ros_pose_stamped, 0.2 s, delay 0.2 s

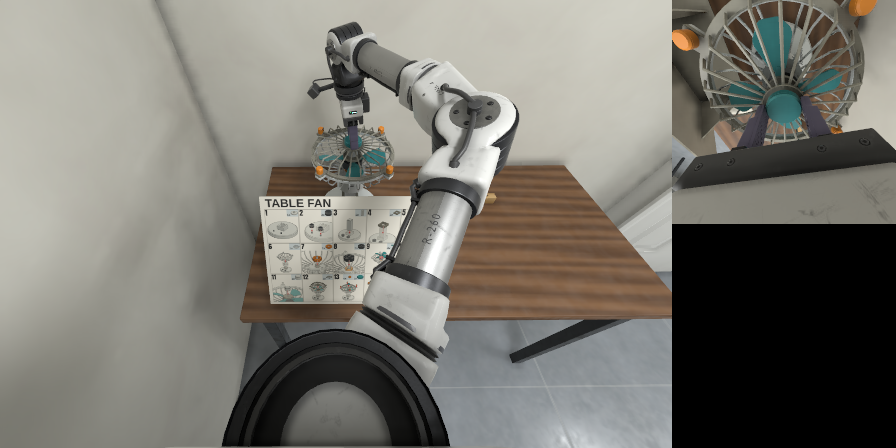R 871 -46 285, 2 -11 -99, 100 8 1, 46. Base. Head 0 52. Camera 244 0 702, 62 0 -78, 0 -100 0
pose: {position: {x: 0.8715, y: -0.0462, z: 0.2845}, orientation: {x: 0.676, y: 0.735, z: -0.036, w: 0.045}}
gripper: {position: 0.0464}
base: {forward: 0.0000, left: 0.0000, turn_left: 0.000}
head: {pan: -0.001, tilt: 0.900}

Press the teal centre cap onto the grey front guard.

pose: {position: {x: 0.8717, y: -0.0471, z: 0.2663}, orientation: {x: 0.675, y: 0.735, z: -0.037, w: 0.042}}
gripper: {position: 0.0364}
base: {forward: 0.0002, left: -0.0001, turn_left: 0.000}
head: {pan: -0.003, tilt: 0.898}
